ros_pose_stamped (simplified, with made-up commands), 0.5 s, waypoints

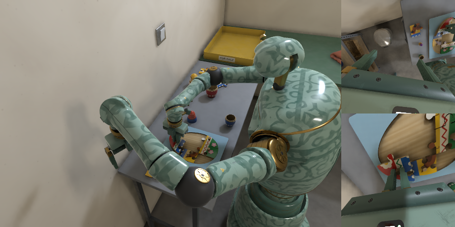R 508 95 61, 1 0 -100, -99 12 -1, 12. L 520 398 309, 1 -1 -100, -48 -88 1, 110. Base. Camera 150 748 939, 36 -63 -68, -90 -43 -8
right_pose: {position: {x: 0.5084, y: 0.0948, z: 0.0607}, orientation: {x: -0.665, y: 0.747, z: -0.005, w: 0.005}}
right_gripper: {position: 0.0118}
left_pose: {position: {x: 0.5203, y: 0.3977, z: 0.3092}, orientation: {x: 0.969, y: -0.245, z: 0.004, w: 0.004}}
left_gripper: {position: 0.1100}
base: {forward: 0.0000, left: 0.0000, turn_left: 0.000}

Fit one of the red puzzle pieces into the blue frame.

right_pose: {position: {x: 0.5070, y: 0.0934, z: 0.0494}, orientation: {x: -0.665, y: 0.747, z: -0.004, w: 0.005}}
right_gripper: {position: 0.0002}
base: {forward: 0.0001, left: 0.0000, turn_left: 0.001}
